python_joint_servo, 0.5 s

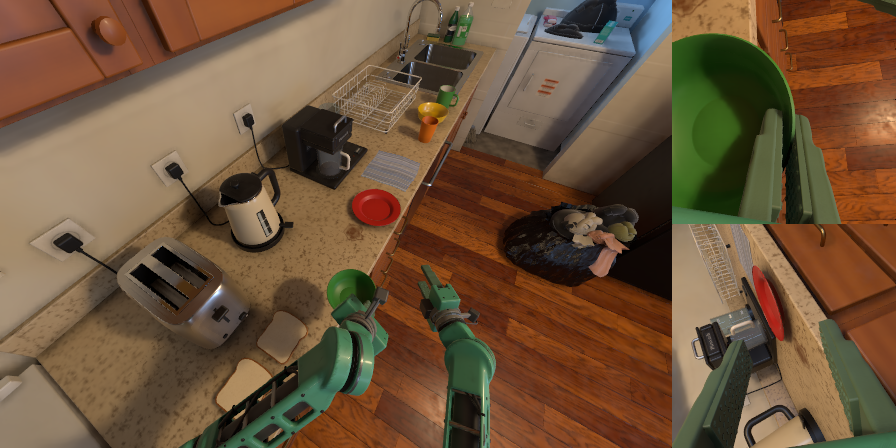R joints -11 -3 31 61 59 -38 45, 650 -13 993, 75 56 -36, -29 -21 -93, 52. L joints -28 -21 30 104 130 93 -23, 481 75 1033, 65 6 -75, -26 -92 -29, 6. Torso joints 504. Base. Camera 263 38 1639, 51 31 -80, 52 -86 0
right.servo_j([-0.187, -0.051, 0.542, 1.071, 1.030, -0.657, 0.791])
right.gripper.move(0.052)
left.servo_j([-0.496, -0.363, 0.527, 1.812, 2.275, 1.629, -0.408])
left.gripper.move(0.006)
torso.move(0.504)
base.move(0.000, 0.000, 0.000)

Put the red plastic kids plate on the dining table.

left.servo_j([-0.507, -0.362, 0.530, 1.813, 2.274, 1.636, -0.414])
left.gripper.move(0.001)
